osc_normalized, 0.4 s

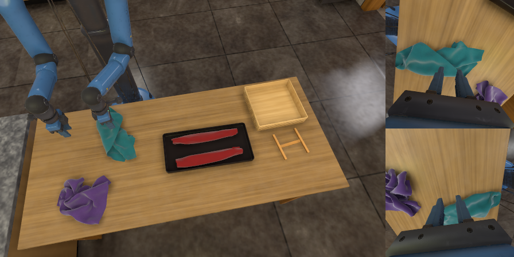R 499 -151 181, 4 0 -100, -100 -3 -4, 30. L 483 52 168, 3 0 -100, 98 19 3, 30. Base. Camera 1044 388 1121, -44 5 -90, 16 99 -2

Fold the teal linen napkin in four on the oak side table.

[0.105, 0.160, -0.001, 0.002, 0.052, -0.001, 0.36, 0.377, 0.233, 0.037, 0.007, 0.034, -0.224, 0.36, 0.000, 0.000, 0.000]
